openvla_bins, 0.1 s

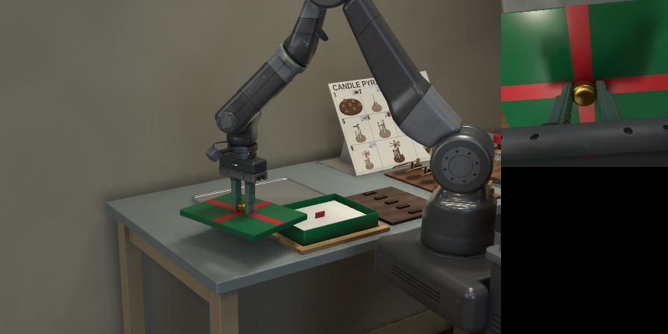R -17 92 1734, 1 96 29, -73 -19 66, 29. Base. Camera 685, -1 -96 -29

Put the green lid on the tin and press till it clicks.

136 127 132 128 113 124 1 128 128 128
